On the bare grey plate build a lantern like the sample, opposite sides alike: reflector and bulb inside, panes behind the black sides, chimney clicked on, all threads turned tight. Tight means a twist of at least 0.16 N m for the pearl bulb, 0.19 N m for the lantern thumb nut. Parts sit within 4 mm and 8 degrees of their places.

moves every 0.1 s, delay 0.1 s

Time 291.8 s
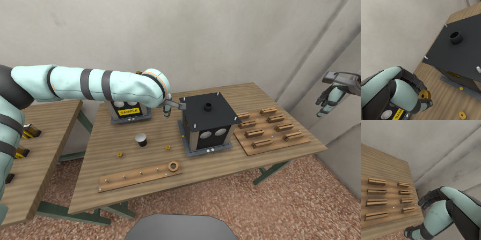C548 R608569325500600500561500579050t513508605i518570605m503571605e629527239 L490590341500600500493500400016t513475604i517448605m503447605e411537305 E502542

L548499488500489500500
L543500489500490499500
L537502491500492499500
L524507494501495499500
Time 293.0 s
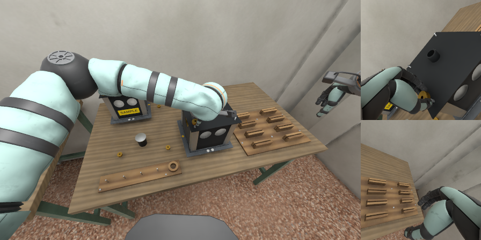C548 R608569325500600500561500579050t513508605i518570605m503571605e629527239 L515595335500600500512500401015t513475604i517450604m503447605e445534311 E502542

hold
L499500499
L499502499
L499503499
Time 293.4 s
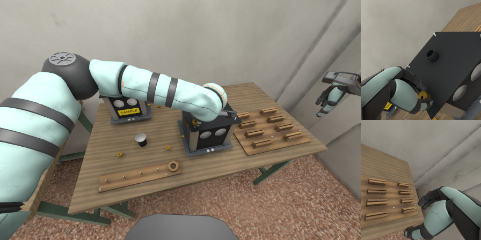C548 R608569325500600500561500579050t513508605i518570605m503571605e629527239 L516596335500600500513500401015t513475604i517450604m503447605e445535311 E502542

L499503499
hold
hold
L498497499
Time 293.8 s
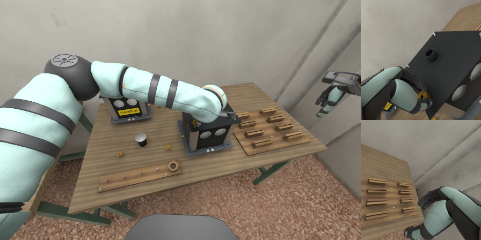C548 R608569325500600500561500579050t513508605i518570605m503571605e629527239 L516597335500600500513500401015t513475604i518450604m503447605e445536311 E502542

L498494499
hold
L499496499
Li500504499m500510496
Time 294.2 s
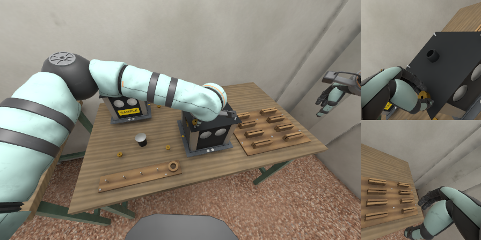C548 R608569325500600500561500579050t513508605i518570605m503571605e629527239 L516596335500600500513500401015t513475604i518450604m503447605e445535311 E502542

hold
hold
hold
L498499499
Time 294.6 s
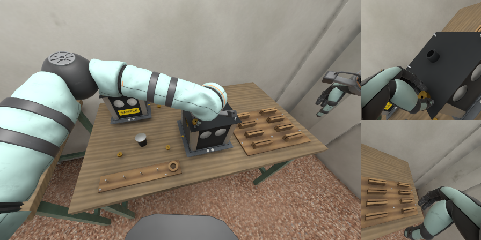C548 R608569325500600500561500579050t513508605i518570605m503571605e629527239 L516595335500600500513500401014t513475604i518449604m502447605e445535311 E502542

hold
L498498499
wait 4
L500499498
hold
Lm502511495
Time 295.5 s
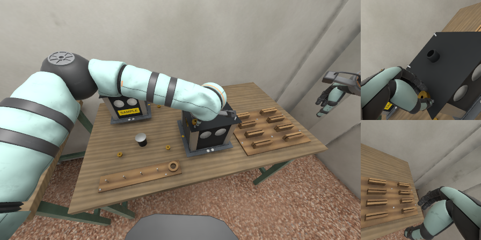C548 R608569325500600500561500579050t513508605i518570605m503571605e629527239 L515595335500600500513500401014t513475604i518449604m502447605e445535311 E502542

L498500499
L498502499
L499503499
L499503499
